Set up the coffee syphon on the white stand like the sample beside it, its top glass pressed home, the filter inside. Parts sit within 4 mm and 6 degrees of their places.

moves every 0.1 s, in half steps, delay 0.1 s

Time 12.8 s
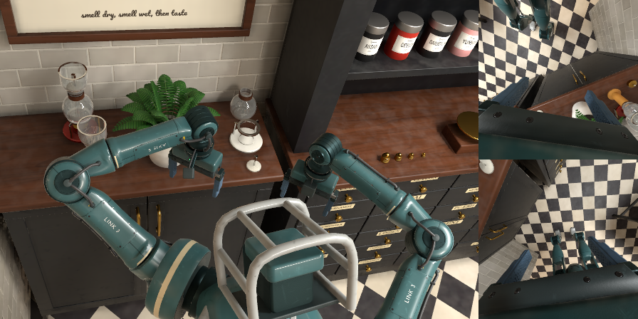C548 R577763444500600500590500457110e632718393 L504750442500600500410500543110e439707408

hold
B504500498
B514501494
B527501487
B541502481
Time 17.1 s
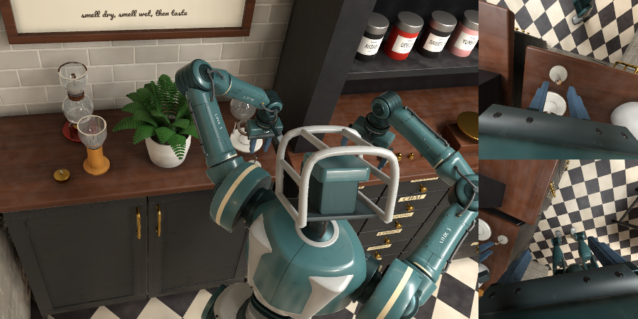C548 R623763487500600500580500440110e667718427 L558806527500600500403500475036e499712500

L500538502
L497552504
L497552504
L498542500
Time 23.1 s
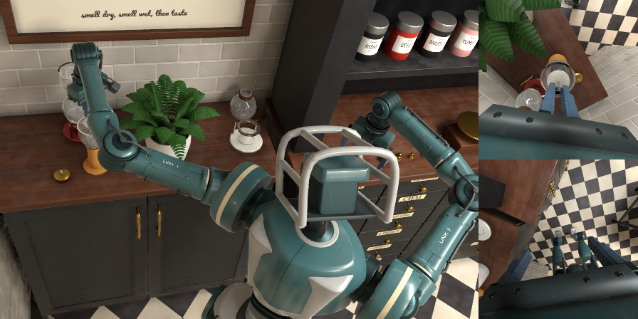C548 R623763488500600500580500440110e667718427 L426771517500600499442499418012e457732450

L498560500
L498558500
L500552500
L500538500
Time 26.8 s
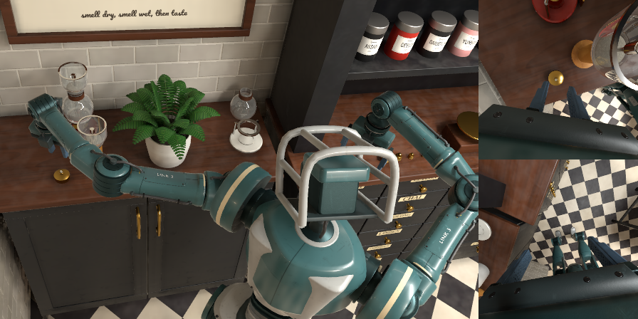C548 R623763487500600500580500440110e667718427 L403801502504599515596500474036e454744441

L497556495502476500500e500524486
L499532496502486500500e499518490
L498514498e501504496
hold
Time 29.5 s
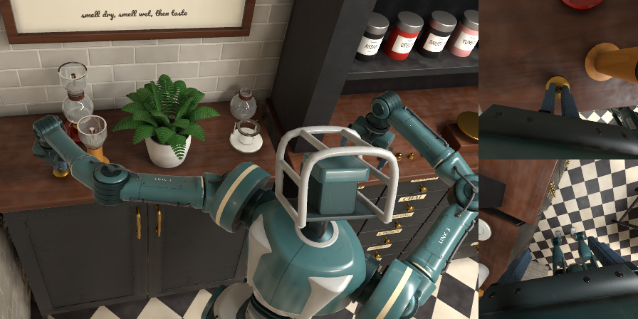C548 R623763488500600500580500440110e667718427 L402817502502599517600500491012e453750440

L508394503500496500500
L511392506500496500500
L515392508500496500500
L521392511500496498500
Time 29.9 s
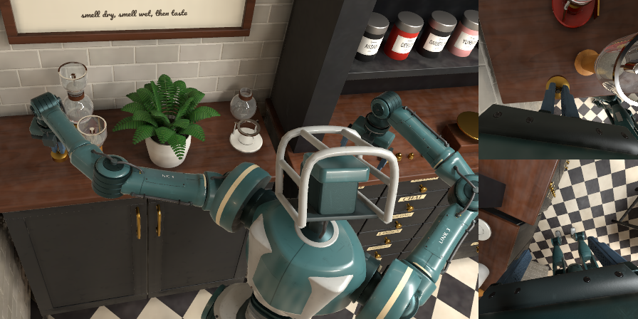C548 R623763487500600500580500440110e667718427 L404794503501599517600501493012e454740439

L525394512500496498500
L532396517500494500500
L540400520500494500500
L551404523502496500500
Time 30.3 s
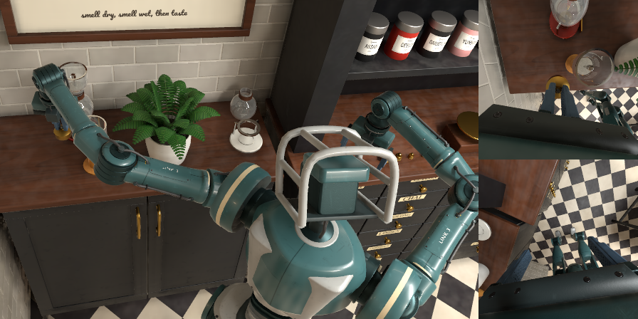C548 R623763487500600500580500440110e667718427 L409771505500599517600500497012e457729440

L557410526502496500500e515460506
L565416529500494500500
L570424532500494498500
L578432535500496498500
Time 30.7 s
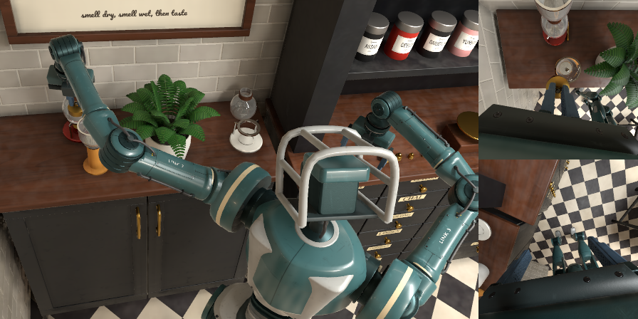C548 R623763487500600500580500440110e667718427 L419753510499599517600501500012e461720442

L584436536500496500500
L588444539500494500500
L591450539502494500500
L593456539502494498500
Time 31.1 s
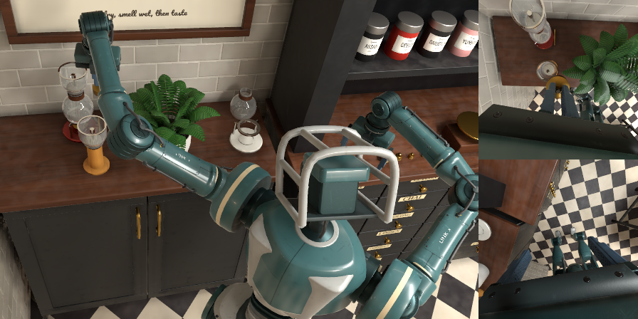C548 R623763487500600500580500440110e667718427 L436739517499599516600501503012e466711445

L593460539500494498500
L595466542500496498500
L599470544500496500500e524478532
L601474542500494500500e519486535
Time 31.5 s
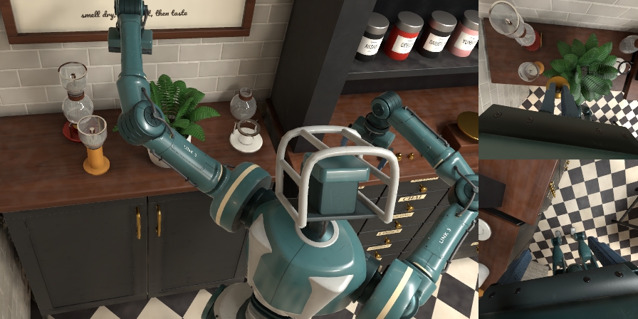C548 R623763487500600500580500440110e667718427 L456730526498599516600500508012e472704450

L601482542500494498500
L601488542502496498500e525486538
L601494540502496500500e524490542
L601502540500494500500e528486542
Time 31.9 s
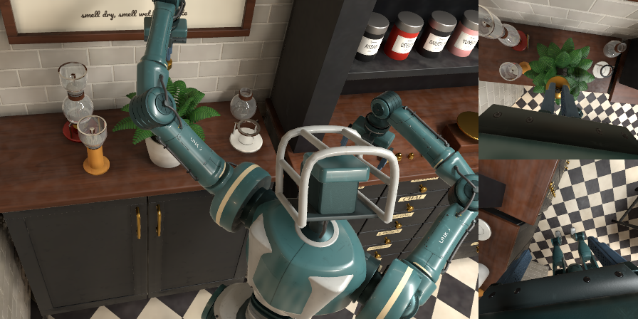C548 R623763487500600500580500440110e667718427 L480725536497599516599501512012e477700458

L601510540500494498500e528490546
L601522540500496498500e526496546
L597532540502496498500e528498546
L594542537502496500500e522506547
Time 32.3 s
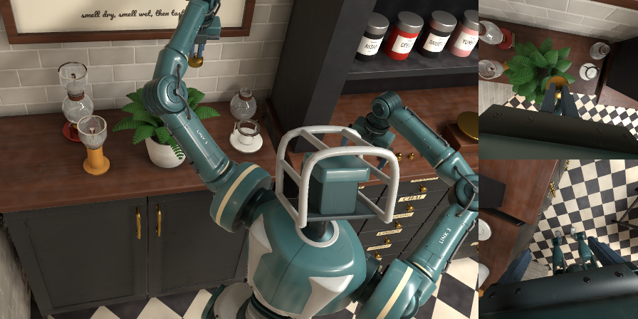C548 R623763487500600500580500440110e667718427 L502727544497599516599501516012e483698467

L590550533500496500500e524508548
L585562530500496498500e520512547
L581570529500496498500e518516547
L573578526502496498500e520516543
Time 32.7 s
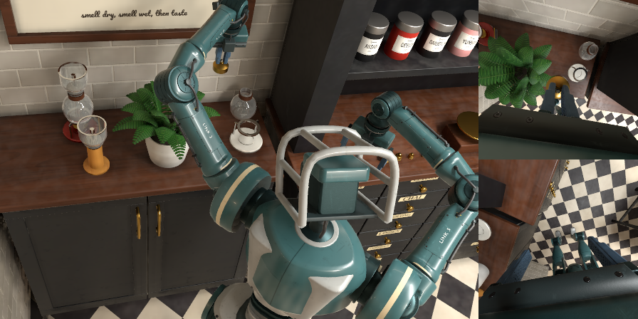C548 R623763488500600500580500440110e667718427 L521738551496599516598501519012e488699478

L565584523
L558592518502498500500
L552596515500496500500
L546598515
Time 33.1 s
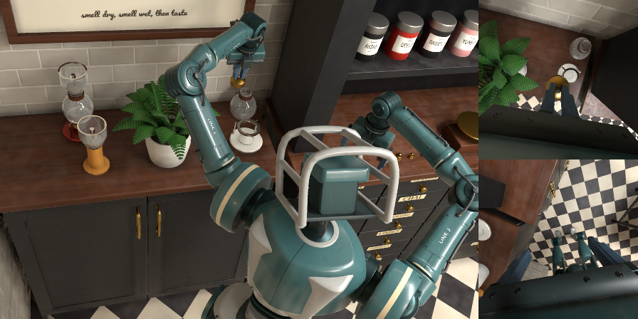C548 R623763487500600500580500440110e667718427 L536756556496599516598501522012e494702486

L541602512
L535604509502498500500
L529604506
L523596505
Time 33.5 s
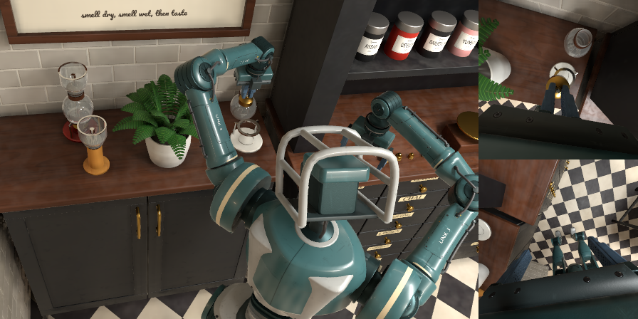C548 R623763488500600500580500440110e667718427 L545777558495599516597501524012e500705494

L520586505500498498500
L512562502
L506540499
L502518500
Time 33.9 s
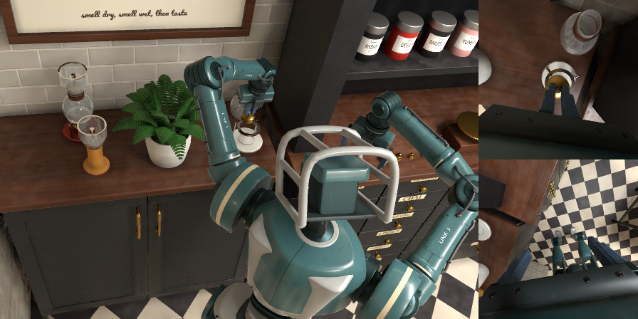C548 R623763488500600500580500440110e667718427 L549796559496599515597500526012e505709500

hold
hold
hold
hold
L506506497502500500500e499504504
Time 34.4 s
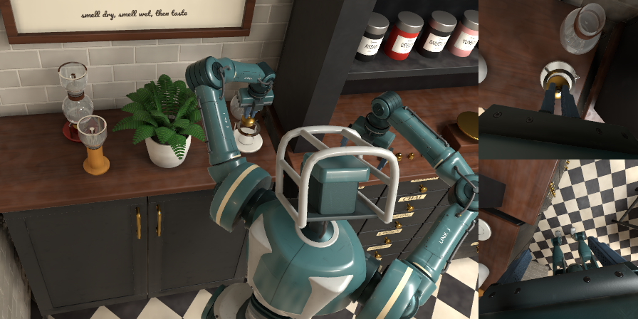C548 R623763488500600500580500440110e667718427 L549798559496599516597500526012e506710501

L513516494e501510508
L511530495e500520514
L506538497e502522516
L502550500e508520517
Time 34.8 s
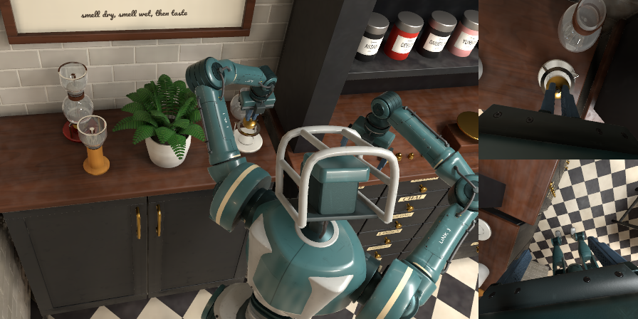C548 R623763487500600500580500440110e667718427 L551801558496599517597500526012e506712503

L500556500502502500500e514520518
L498554500e514520516
L500546500e512518514
L500532500
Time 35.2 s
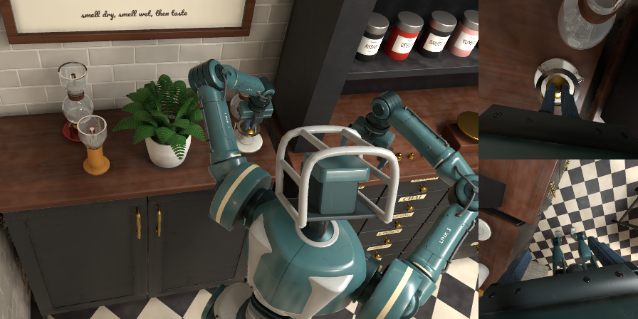C548 R623763488500600500580500440110e667718427 L551812558495598517597500525012e508716506

L500522500
L500516500
L500514500500500500510
L500508500500500500507
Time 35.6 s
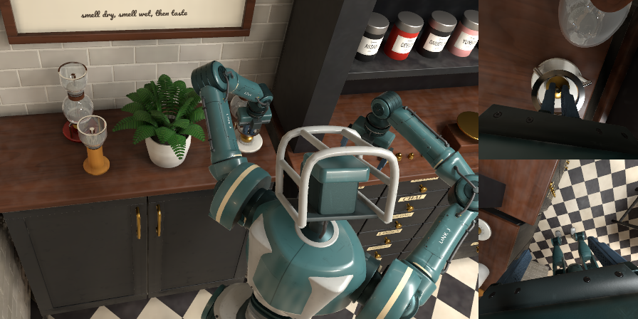C548 R623763487500600500580500440110e667718427 L551818558496598517597500525012e510719508

hold
hold
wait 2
L501490496
L501474494
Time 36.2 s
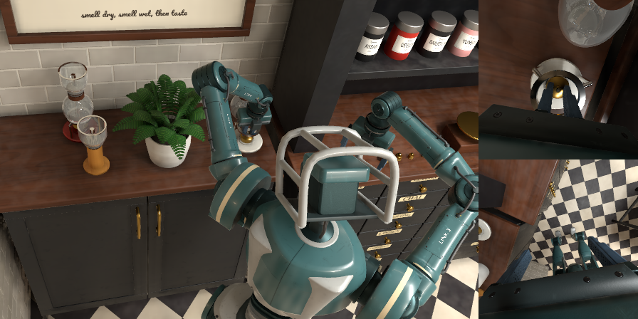C548 R623763487500600500580500440110e667718427 L551819558496598517597500525019e510719508

L503452492
L503440490500500500540
L501444492500500500540
L500454502502500502540
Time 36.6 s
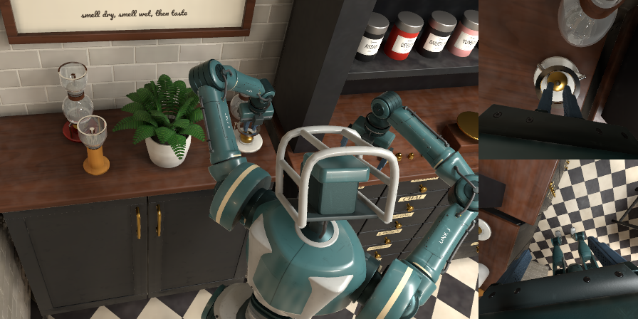C548 R623763487500600500580500440110e667718427 L552810557496598517597500525021e507715505

L496460532510500503540
L493458562520500505539e508492499
L490456587529500508500e507506507
L486456603535500511500e514510512
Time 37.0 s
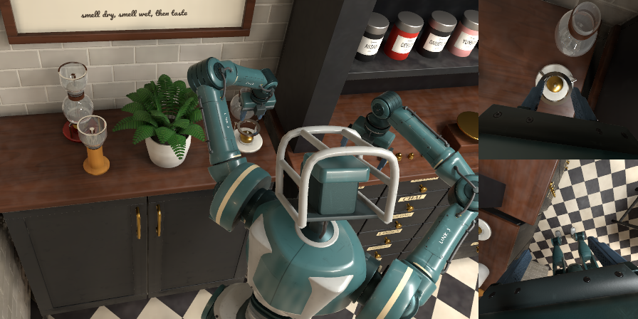C548 R623763487500600500580500440110e667718427 L551801562494597524597500525057e507712503

L486462601533498509500e512516516
L488468589527500506500e512518516
L489478563518500504500e510514512
L493486537510500503500
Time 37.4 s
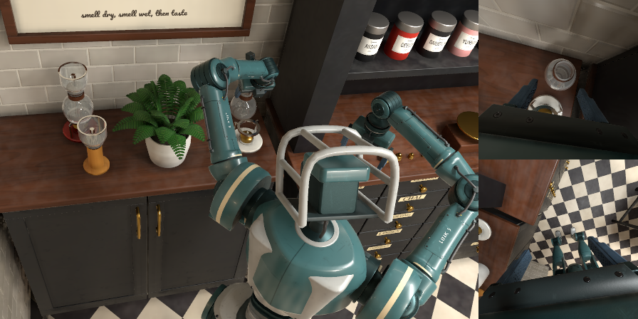C548 R623763488500600500580500440110e667718427 L549793583488588545597500525078e509715506

L498492516
L499498504
hold
L500500500
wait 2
L501512504500500500490
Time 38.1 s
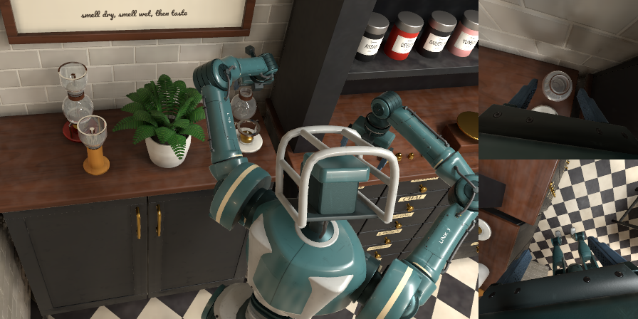C548 R623763487500600500580500440110e667718427 L548791588487586549597501525078e511716507

L503526508
L504542513500500498500
L504548515
L502544514
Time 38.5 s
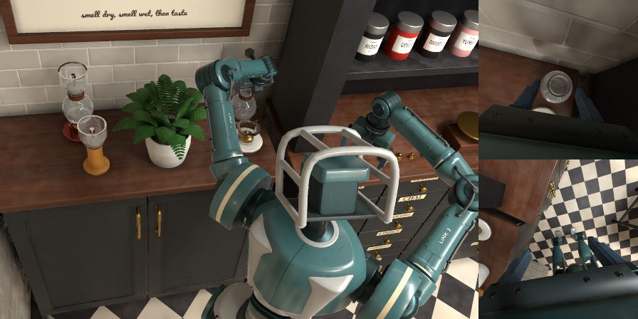C548 R623763487500600500580500440110e667718427 L548796590487586549597500525068e512718509

L501534510
L499524506
L499516504
hold
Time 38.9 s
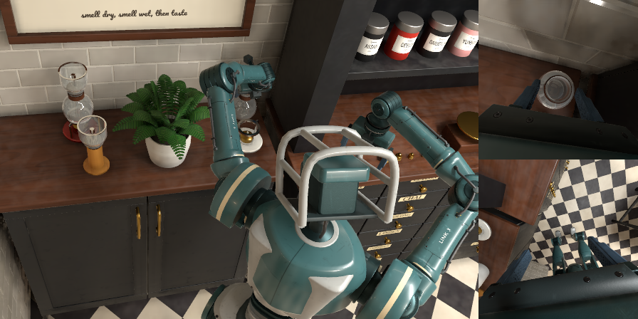C548 R623763488500600500580500440110e667718427 L548803592488586549597500525068e515722511

hold
hold
L500500500498500500471
hold
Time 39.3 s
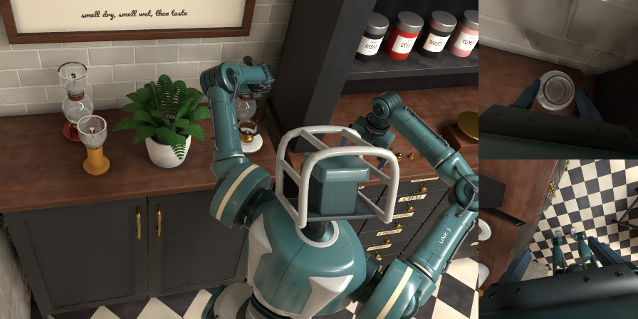C548 R623763487500600500580500440110e667718427 L548804592488586549597500525068e515722512

L500500500500500500500
L500500500
hold
L500500500
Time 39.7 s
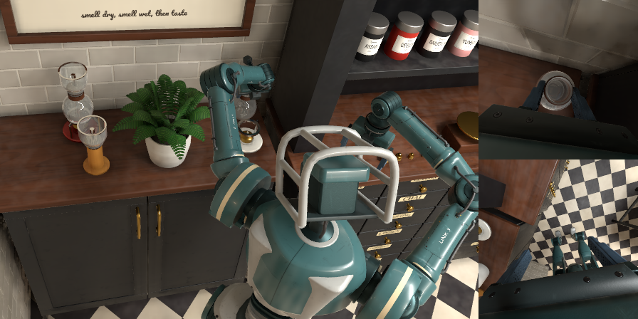C548 R623763487500600500580500440110e667718427 L548804592488587548597500525050e515722512

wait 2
L500484500
L500468498
L507450495
L516442488
L530426476
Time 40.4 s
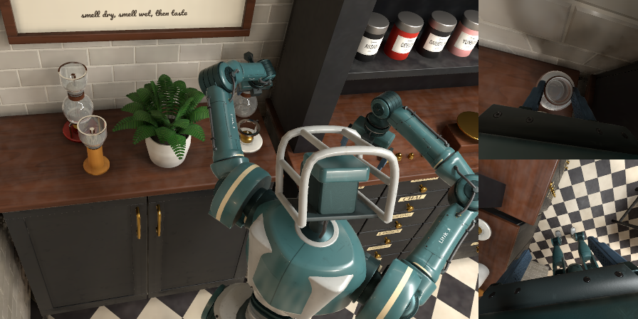C548 R623763488500600500580500440110e667718427 L549799592488587548597500525050e514720510

L538418459e485470480
L545420442e477472477
L543434425e473478478
L541454409e475476476
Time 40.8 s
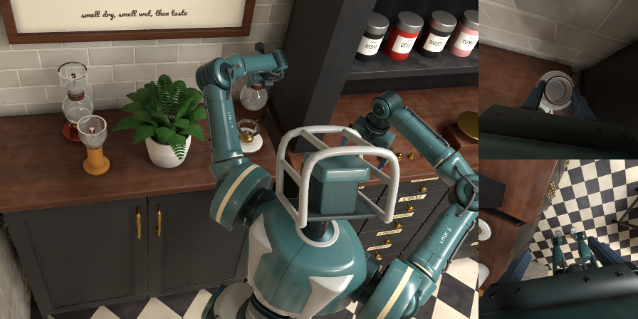C548 R623763488500600500580500440110e667718427 L556783583488586549597500525050e512713506

L536476400
L530494401
L522506412e481498489
L515510437e482510499
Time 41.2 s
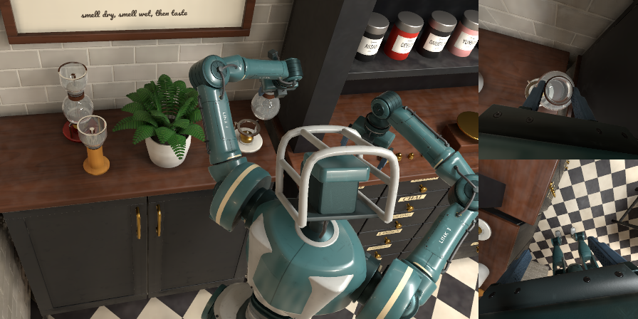C548 R623763487500600500580500440110e667718427 L563776564487586549597500525050e508708501

L509510463498498498500
L506504483
hold
L500500498
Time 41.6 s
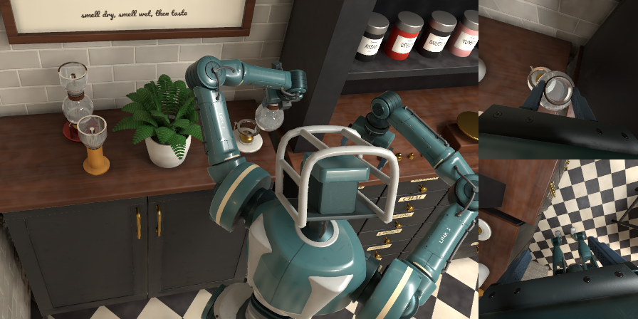C548 R623763488500600500580500440110e667718427 L566778554488587548597500526050e506709500

hold
hold
hold
L483500506
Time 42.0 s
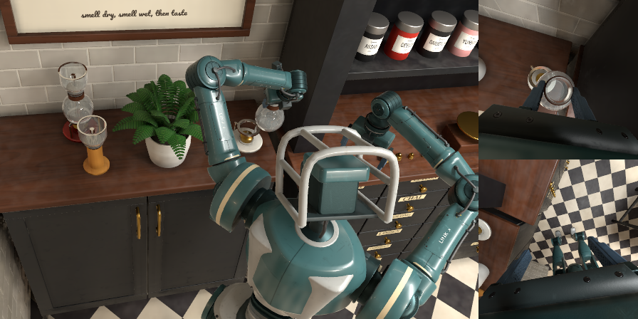C548 R623763488500600500580500440110e667718427 L566778554488587548597500526050e506709500

L464502509
L450504513
L445506515502502500500
L454512512
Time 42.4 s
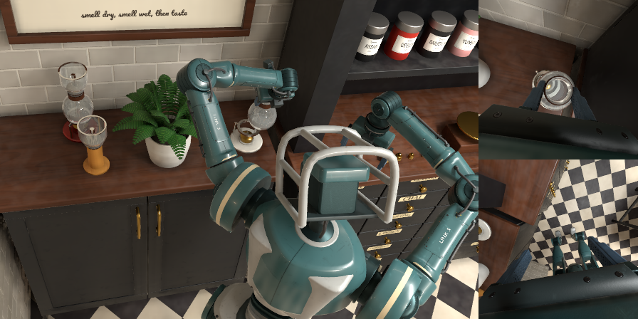C548 R623763488500600500580500440110e667718427 L558778556488587548597499525050e500711499

L467518507
L479524505
L489528505
L496528501
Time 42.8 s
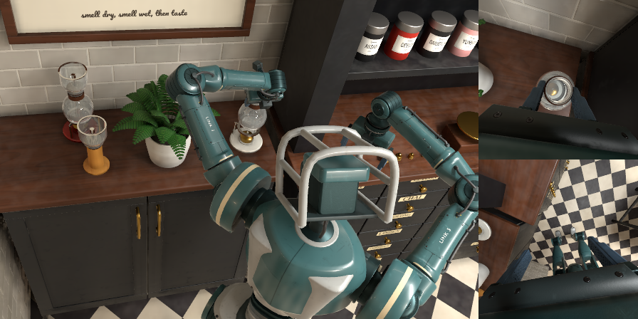C548 R623763488500600500580500440110e667718427 L551783558488586549597499525050e493715498

L498522500
L500518498
L500516500500500500522
hold
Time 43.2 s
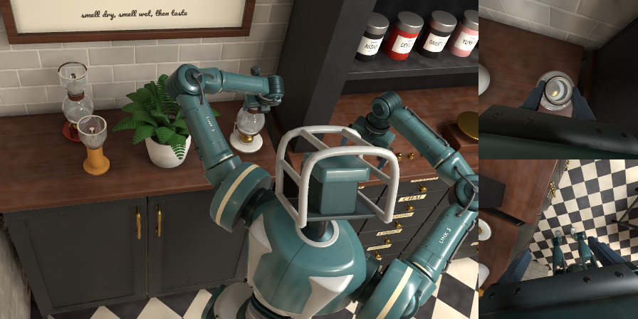C548 R623763487500600500580500440110e667718427 L551788558488586549597499525051e493717500

hold
hold
hold
hold
L501488492
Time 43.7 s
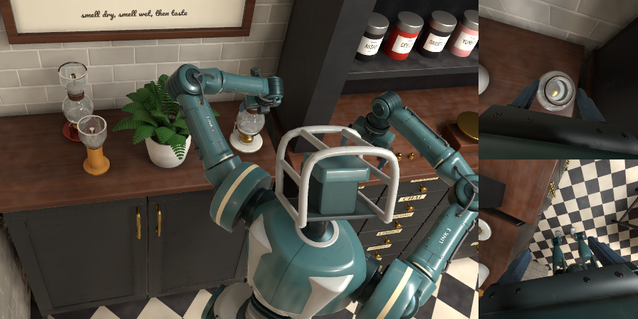C548 R623763487500600500580500440110e667718427 L551788558488586549597499525072e494717500

L504472484500500500538
L506458475
L504448468
L493434463500502498500
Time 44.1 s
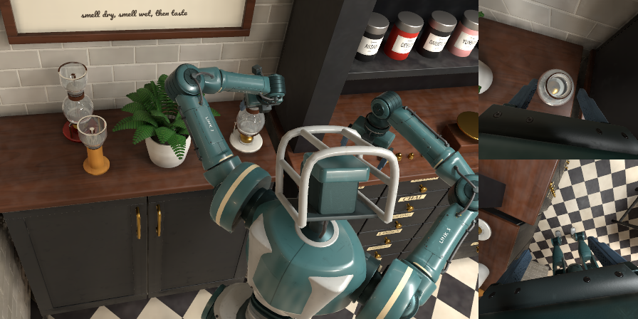C548 R623763487500600500580500440110e667718427 L552783555488586549597499525082e492715498

L480424455498504498500e454504465
L465420449498506500500e443516462
L457418446496506499500
L451418445496508499500
